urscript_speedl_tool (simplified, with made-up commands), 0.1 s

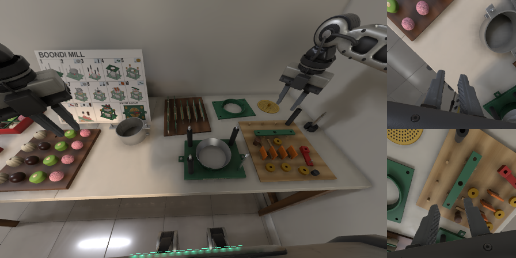R 331 286 369, 0 100 0, 69 0 -73, 38. L -307 233 206, 0 100 0, 79 0 61, 22. Base. Camera 1295, 0 75 66, 100 0 0

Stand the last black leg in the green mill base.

right: speedl(in_tool([0.233, 0.095, 0.057, 0.00, 0.03, -0.03]), a=5)
right: rq_move(167)
left: speedl(in_tool([0.000, 0.000, 0.000, 0.00, 0.00, 0.00]), a=5)
left: rq_move(204)
set_base([0.000, 0.000, 0.00])
